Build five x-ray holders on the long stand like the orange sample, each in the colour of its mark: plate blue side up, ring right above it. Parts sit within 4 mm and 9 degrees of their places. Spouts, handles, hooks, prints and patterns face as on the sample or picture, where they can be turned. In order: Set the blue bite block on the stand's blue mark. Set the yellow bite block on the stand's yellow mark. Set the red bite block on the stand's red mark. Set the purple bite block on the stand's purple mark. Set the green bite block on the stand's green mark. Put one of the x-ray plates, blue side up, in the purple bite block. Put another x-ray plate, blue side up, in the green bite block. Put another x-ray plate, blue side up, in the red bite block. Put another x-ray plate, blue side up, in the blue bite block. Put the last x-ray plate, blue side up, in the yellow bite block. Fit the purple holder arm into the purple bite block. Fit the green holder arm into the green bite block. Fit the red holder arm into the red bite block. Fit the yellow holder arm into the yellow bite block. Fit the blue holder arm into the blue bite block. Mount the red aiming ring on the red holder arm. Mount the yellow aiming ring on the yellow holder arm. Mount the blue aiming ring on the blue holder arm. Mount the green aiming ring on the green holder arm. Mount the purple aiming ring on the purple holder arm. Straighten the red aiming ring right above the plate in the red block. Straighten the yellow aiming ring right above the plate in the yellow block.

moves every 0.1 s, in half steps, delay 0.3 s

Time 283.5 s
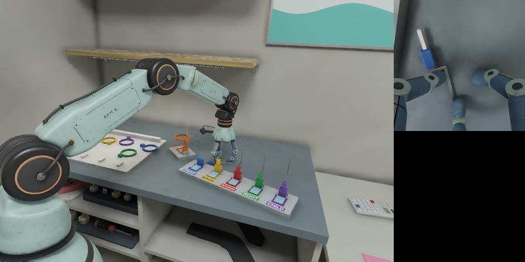C521 R533623487500600500569500573039t500472647i524514647m476514647e475532429

R499478496
hold
R500500500
hold
R499498498t500506500i495497500m504498500
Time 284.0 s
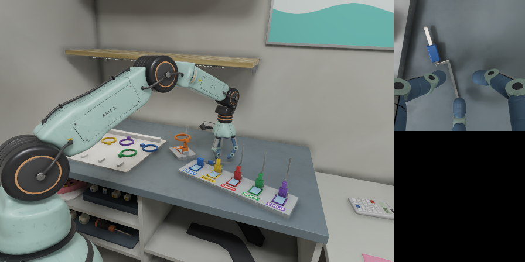C521 R533618487500600500569500573039t500472647i524514647m476514647e474530428

R491488494500496500500
R482478490501490502500m504498500
R482482490501482504500t500503499i496498499m503498499
R488490493500472507500t500501500i499500500m502499500
R492494495501466509500
R493496497501468509500t500499500
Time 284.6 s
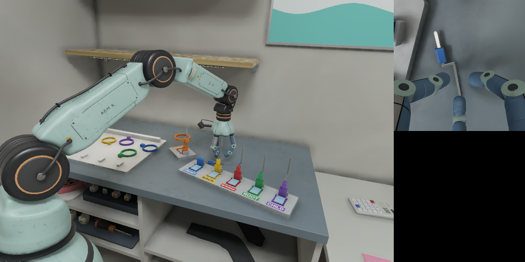C521 R530615485499600500563501578028t500478647i519511647m480512646e473525427

R493496497500468507500
R493496497502466506500
R495496496503466508500
R495496496503468508500
R495498496503468508500
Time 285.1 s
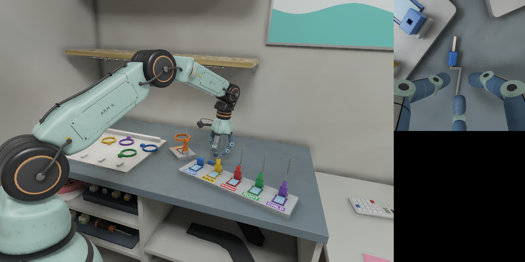C521 R528614484492600500538503592027t500478646i519511647m481511646e473526427

R495498496505468508500
R495498496505468508500
R495496496504466507500
R493496497504468507500
R493496497505468508500
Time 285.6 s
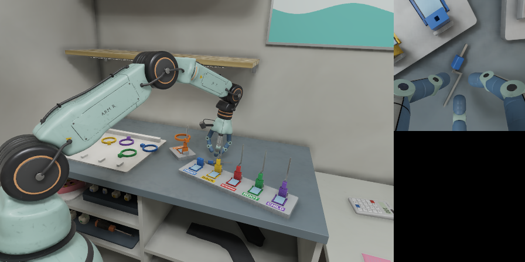C521 R526613483485599500504501600028t500478646i519511647m481511646e475527426

R495496496507468507500
R495496496507468507500
R492500495507468507500
R491506494505470508500
R492516495504476507500
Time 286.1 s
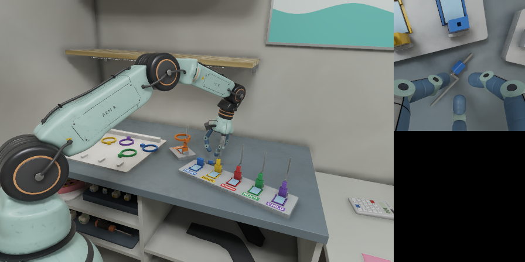C521 R525611482478598500473494596028t500478646i519511647m481511646e476528426

R496524498504486502500
R497518499
hold
hold
hold
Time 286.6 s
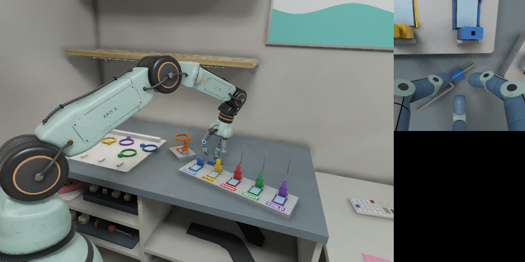C521 R523615481474597499456489589028t500478646i519511647m481511646e477530426

R494510509487500499500
R488518518475500495500
R491516515471502492500
R497506507470502494500
R501502504470500494500
R499502503472500494500
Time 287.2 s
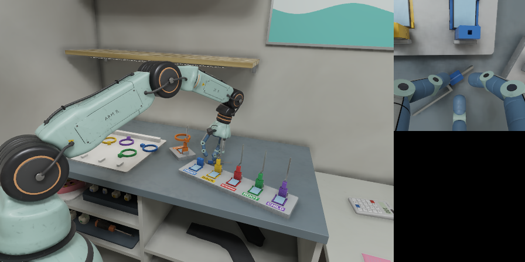C521 R521618483477597488456501590028t500478646i519511647m481511646e477538431

R497510499483500496500
R496518493494500499500
R497516492
R497512495
R498510497
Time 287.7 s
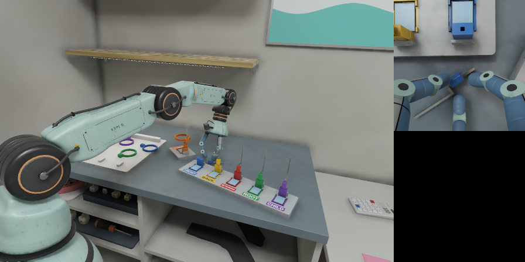C521 R521619483481593467457522588028t500478646i519511647m481511646e477552437

R499506498
hold
R499504498m498501501
Rm497501502
hold
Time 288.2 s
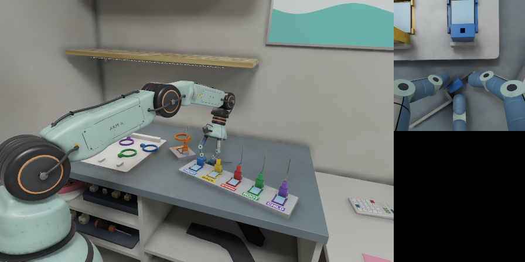C521 R520622482481593468457522588026t500478646i519511647m483510646e477551437

Rm496502502
R499506496m496502502
R499506491
R499506491m495503503
hold
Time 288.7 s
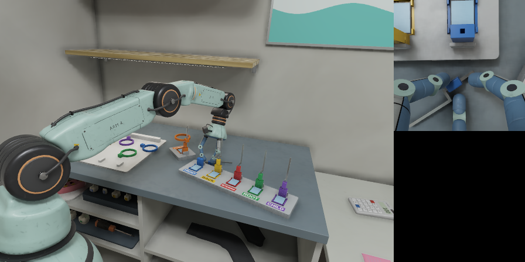C521 R520622482481593468457522588026t500478646i519511647m483510646e476550437

Rm494502503
Rm493503503
Rt500507501i501500500m500499501
Rt500506502m505496501
Rt500506502m508495498
Rt500509499i501501500
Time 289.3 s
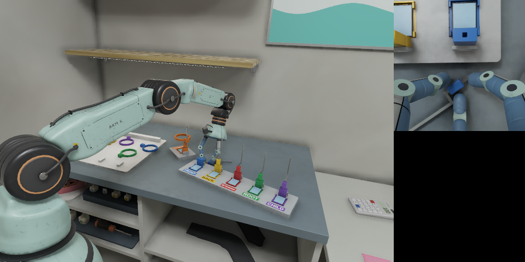C521 R520622481481593468457522588025t500479647i519511647m484510646e476548436

Rt500510499i502501500m505497497
Rt500511498m504496498
Rt500512496i502500500m505495497
Rt500517492i501499500m506495497
Rt500519489i501498501
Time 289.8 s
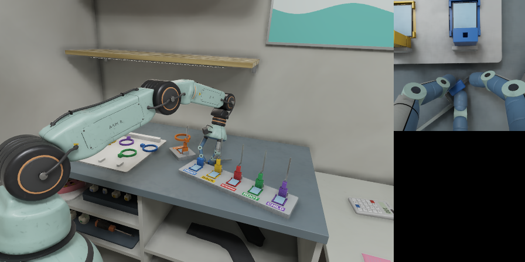C521 R520622480481593467457522588017t500487649i520512646m490509645e476548436

Rt500519489i499497501
hold
Rt500498500i497500499
Rt500496501i496500498
R500504500t500494502i494500498
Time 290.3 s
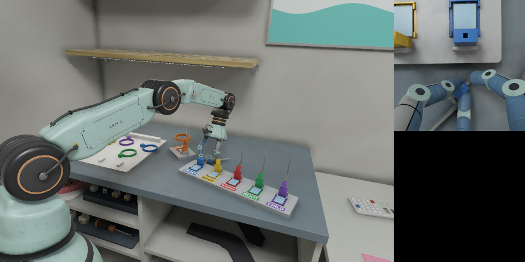C521 R520622481481593467457522588015t500494646i522511647m490515646e476548436

R500494500t500499500i495501498
R500480500t500505499
R500458500t500511496i501500500
R498440497
R482436483
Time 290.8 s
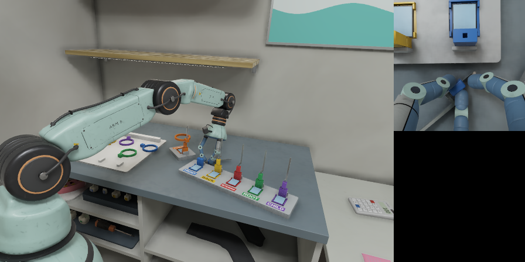C521 R520620481481593467457522588014t500486649i516512645m492508645e476548436

R461440466t500506497i503500502
R445456445t500508496
R441478431t500511494i503500501
R442492426504506499500t500513493i503500501
R445500423509512499500t500514492
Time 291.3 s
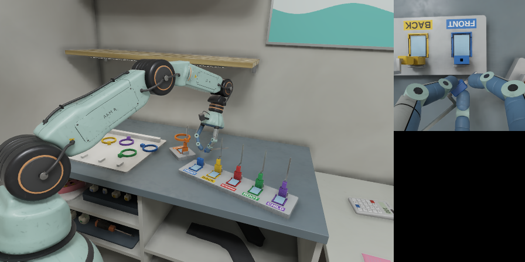C521 R514606475481593468457522588014t500489648i518511646m492511645e472533433

R460504438512514500500t500515492
R476506451513514498500
R482506462513516498500
R483506463512516500500
R491508468512514500500
